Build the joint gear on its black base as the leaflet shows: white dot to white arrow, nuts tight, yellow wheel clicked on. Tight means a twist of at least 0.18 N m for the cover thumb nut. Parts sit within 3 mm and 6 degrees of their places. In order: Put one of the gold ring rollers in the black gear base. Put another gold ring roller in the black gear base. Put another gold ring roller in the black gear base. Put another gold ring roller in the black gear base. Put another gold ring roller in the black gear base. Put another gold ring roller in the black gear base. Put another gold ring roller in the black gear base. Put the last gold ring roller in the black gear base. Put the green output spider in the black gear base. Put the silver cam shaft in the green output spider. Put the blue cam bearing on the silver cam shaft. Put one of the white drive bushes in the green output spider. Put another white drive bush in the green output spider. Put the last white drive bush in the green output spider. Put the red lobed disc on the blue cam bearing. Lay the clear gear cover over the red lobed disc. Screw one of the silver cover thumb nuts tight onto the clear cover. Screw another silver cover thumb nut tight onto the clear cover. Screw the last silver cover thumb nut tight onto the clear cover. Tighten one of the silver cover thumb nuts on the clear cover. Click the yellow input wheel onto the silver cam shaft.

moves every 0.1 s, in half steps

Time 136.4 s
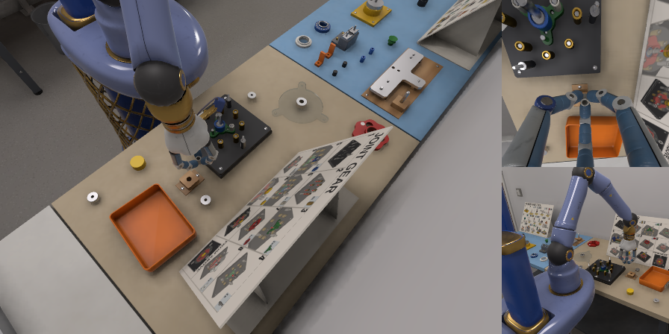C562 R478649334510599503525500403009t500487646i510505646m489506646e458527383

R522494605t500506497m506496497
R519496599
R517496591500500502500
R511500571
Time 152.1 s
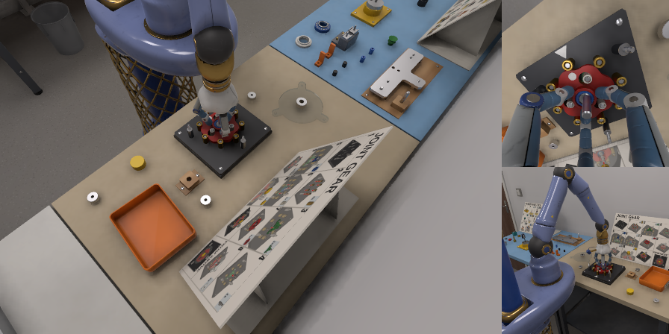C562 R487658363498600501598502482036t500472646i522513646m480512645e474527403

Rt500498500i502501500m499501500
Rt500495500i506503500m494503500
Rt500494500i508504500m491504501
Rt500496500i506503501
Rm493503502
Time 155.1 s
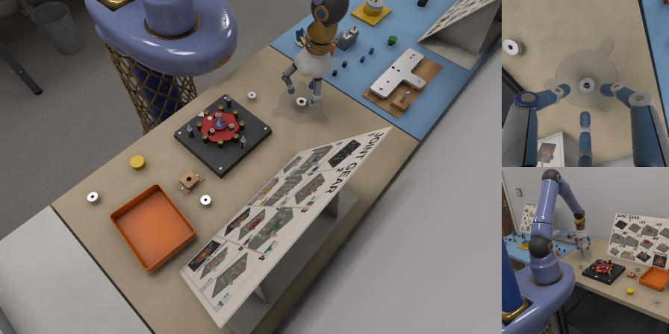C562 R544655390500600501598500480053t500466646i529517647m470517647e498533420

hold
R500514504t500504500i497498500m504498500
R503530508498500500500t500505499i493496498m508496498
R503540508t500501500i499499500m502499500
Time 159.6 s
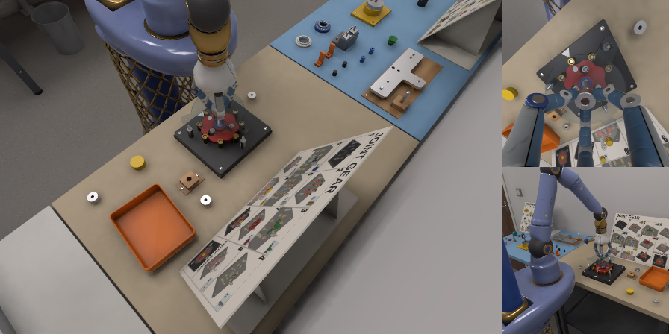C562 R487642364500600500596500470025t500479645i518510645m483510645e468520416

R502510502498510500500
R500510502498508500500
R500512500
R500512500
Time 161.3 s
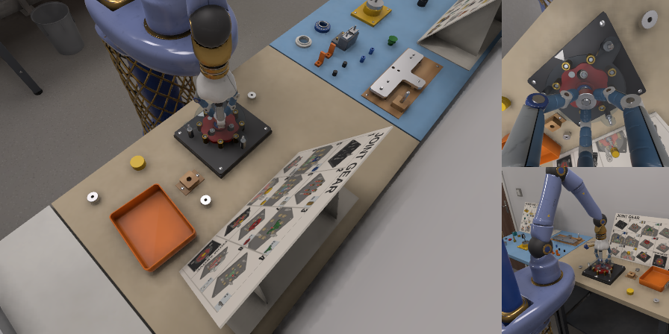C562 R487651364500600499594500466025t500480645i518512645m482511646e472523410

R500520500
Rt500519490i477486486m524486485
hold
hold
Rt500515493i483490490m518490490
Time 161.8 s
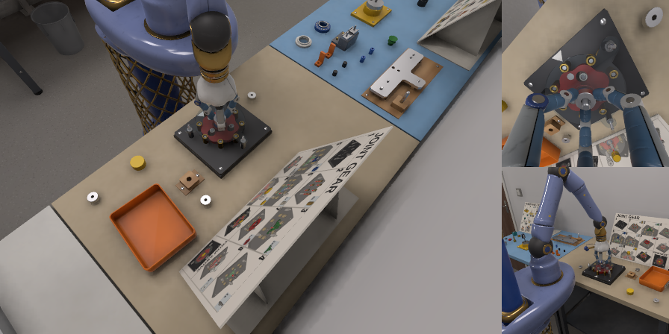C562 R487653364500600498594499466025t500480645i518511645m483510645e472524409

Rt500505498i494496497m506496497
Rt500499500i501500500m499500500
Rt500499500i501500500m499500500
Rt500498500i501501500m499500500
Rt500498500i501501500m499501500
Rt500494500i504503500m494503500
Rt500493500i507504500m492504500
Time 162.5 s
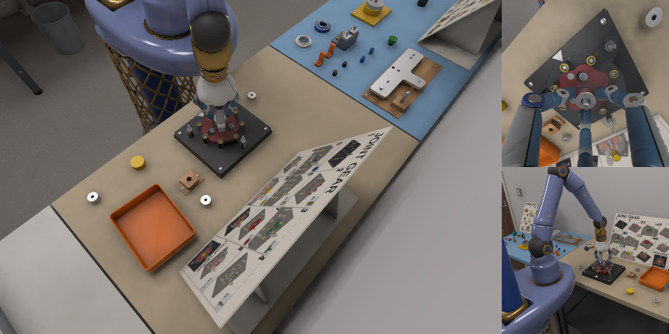C562 R487653364500600498594499466036t500473646i522514646m478513646e472524409

Rt500494501i506503501
hold
Rt500498501
Ri502501501m499501501
Rt500498500
Ri503501500
R500502500i503501501
R500498500
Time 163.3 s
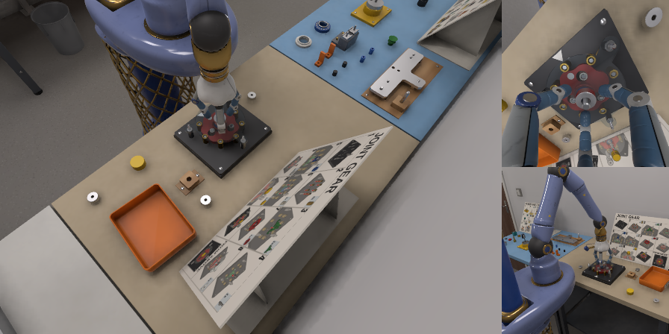C562 R487653364500600498594499466048t500467646i527516646m472516647e472524409

R500482502t500501500
R504466506500496500500
R518462529500486502500i499500500
R534470554502476502500i499500499
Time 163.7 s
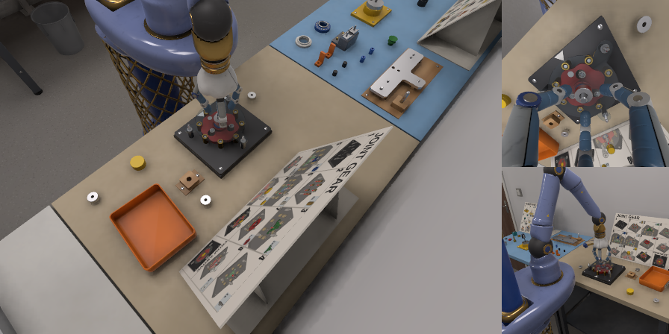C562 R488648365501600498595499468049t500468646i529516647m472516647e470521414

R547482573502464500500
R552494581502456500500
R554506582502454500500
R552516581502454500500
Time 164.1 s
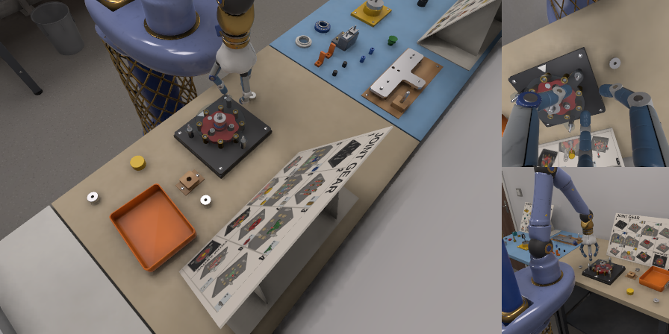C562 R498645381500600499600500495048t500468646i528516646m472516647e469518422

R545528571502460500500
R536538558502468500500
R523542538502476500500
R513536519502484500500
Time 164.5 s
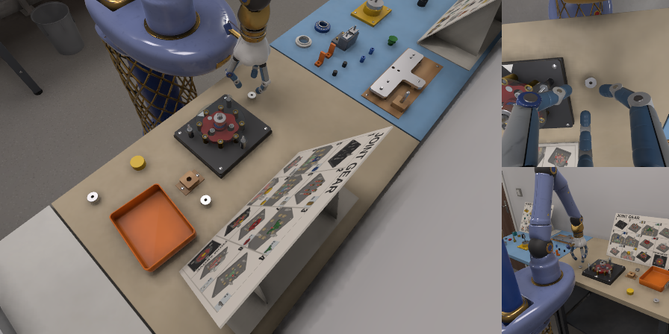C562 R507653395499600499597501524048t500468646i528516646m472516647e476520422

R504520506
R500506502502498498500
hold
hold
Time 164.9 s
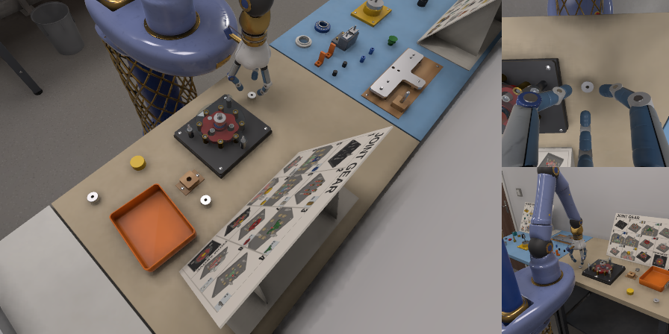C562 R507656396500600500596500527048t500468646i528516646m472516647e478522420

R502516502t500502500i498499500m503498499
R502532506t500505500i496498500m505497499
R501538508m504497500
R500538506t500501500i499499500m501499500
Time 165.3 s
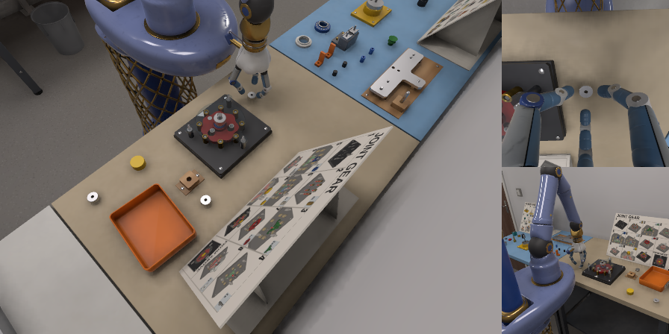C562 R508661397500600500596500527041t500473646i525515646m476514646e482524417

R498534502t500505499i493496498m507496498
R500528500t500501500i499499500m501500500
R500516500t500503499i496498499m504498499
Rt500498501i502501501m498501501
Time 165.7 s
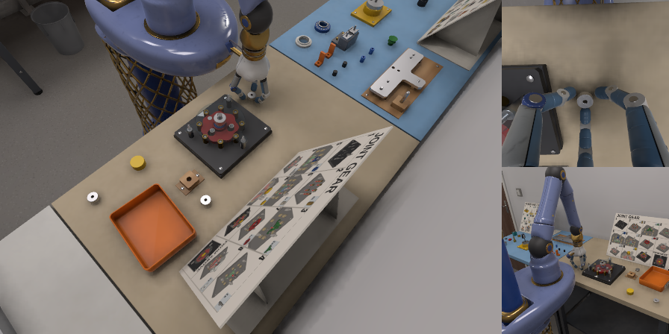C562 R508667398500600501596500527034t500475646i522513646m479512646e487528414

Rm498501501
hold
Rt500503500i499499500m502499500
Rt500506500i493496500m504498500
Ri492495500
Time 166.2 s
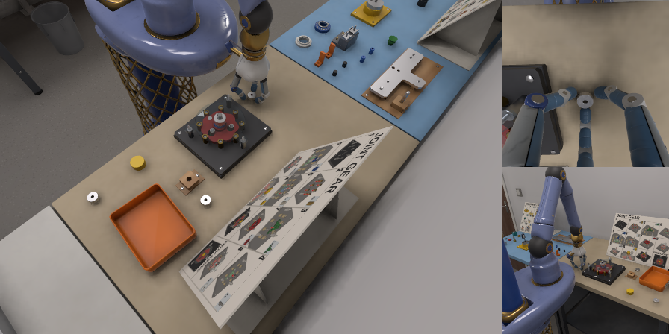C562 R508667398500600500596500527032t500477647i521512646m479512646e487528414

Rt500505500i496498500m504498500
Rt500504500i497498500m504498500
Ri498499500m504497500
Rt500505497i494496497m506496497
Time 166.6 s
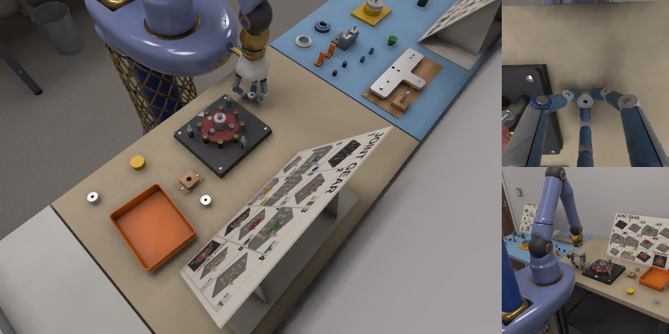C562 R508667398500600500596500527023t500481647i516509647m482511647e487528414

Rt500510495i488493493m512493493
Rt500511494i486492492m514492492
Rt500509496i488493494m512493494
hold
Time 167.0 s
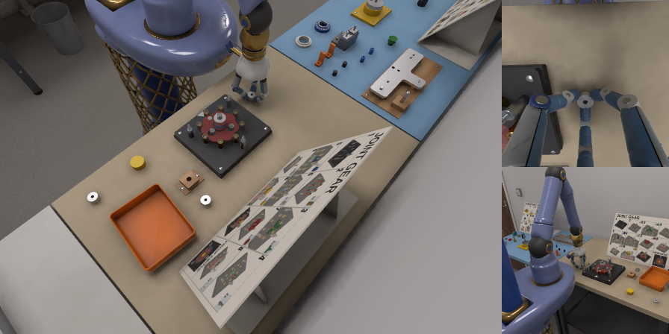C562 R508667398500600500596500527020t500482646i515509646m483510646e487528414

hold
R500480496498496500500
R499458490498488500500
R496442470500474500500
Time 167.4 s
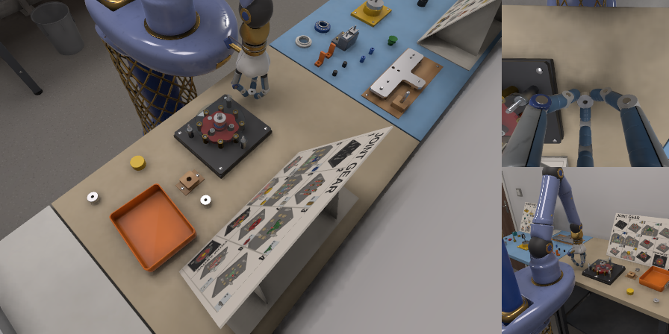C562 R508662396500600500594500533020t500482646i515509646m483510646e483525416

R492438446502460500500t500510495i487493493m512493493e446476506
R491442428500448500500t500511495i485492492m514492492
R490450422500442498500t500513494i484491491m516491491
R490458418500440498500i483490490m517490490
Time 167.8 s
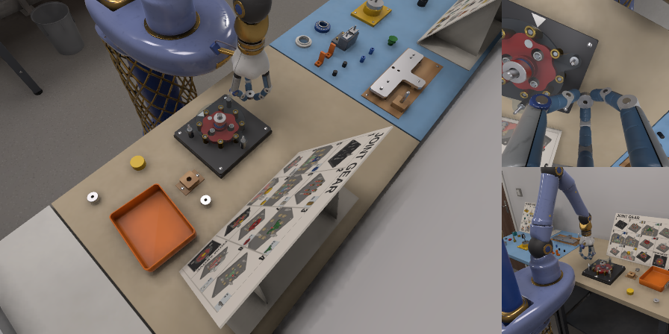C562 R506650381501600500575499566020t500483646i515509646m483510646e473521416

R490464416498440500500
R490468416498440500500
R490470415498440498500
R490476413498446498500
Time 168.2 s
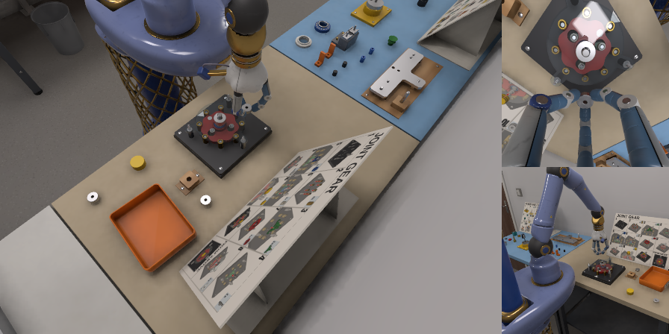C562 R503643363502600500539500592020t500482646i515508645m483509646e468522409

R488484417498454500500
R491498434498466500500
R495508456498478498500
R499510480
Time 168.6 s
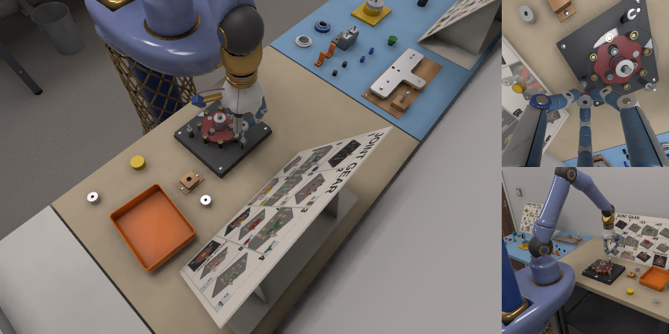C562 R502643350502600500518500598020t500482646i515508645m483509646e467526401

R500508494498496500500t500511495i486491493m514493493
R500506500t500509496i489493494m512494494
hold
hold
hold
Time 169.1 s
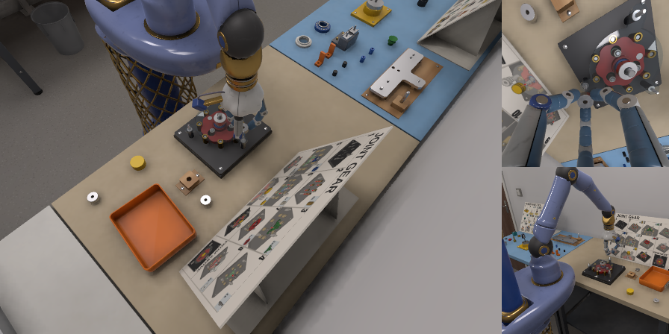C562 R502644350502600499517501599020t500482646i515508646m484510646e467526400

R500512500500502502500
R500524498500500504500
R500526498500500504500
R500520500500500504500
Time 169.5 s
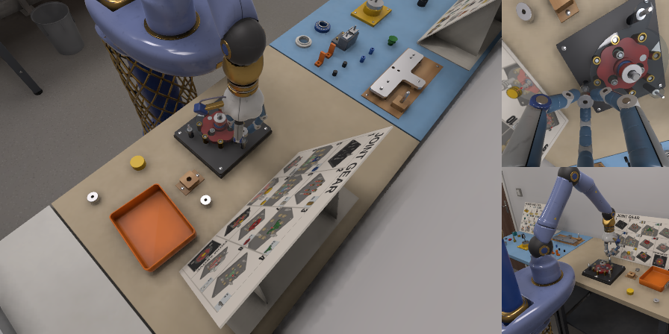C562 R502648350500600499517501598020t500482646i515508646m484510646e469528398

R500516502
R500514500
R498514500
R498512500
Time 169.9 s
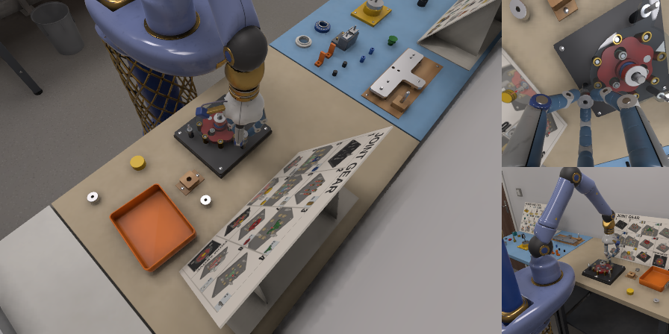C562 R502650350499600499517501599020t500482646i515508646m484510646e470529396

R500508500
Ri487493493m513492494
Rt500511495i485491492m514491492
Rt500512494i484490490m516490491
R498502498500504500500t500513494i483490490m517490490
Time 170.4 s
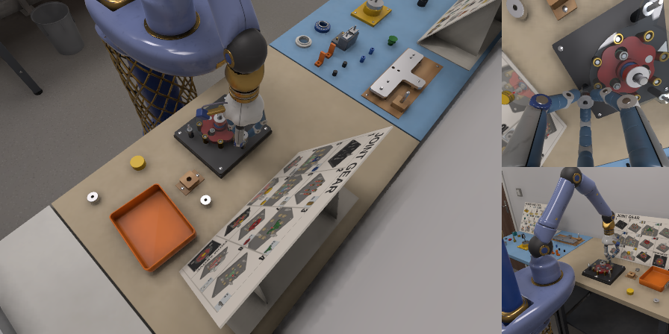C562 R502652350499600499517501599020t500483646i515508646m483510646e471530396

R498502498500516500500
R498500498500534500500
R500500498498566500500
R500502498498594500500
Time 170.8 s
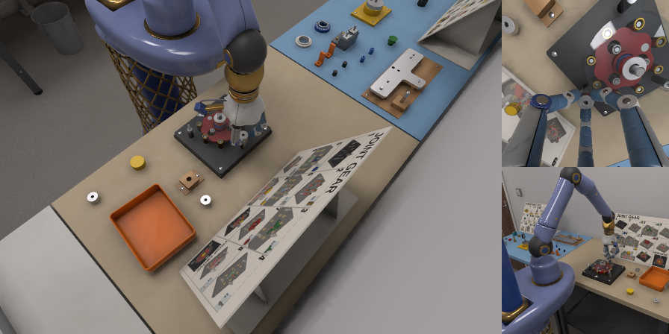C562 R502652350499600499542501591020t500483645i515509645m483511646e472530397

R500502498498606500500
R498500498498608500500e531502516
R498500498498610500500
R500502498498610500500m516488491
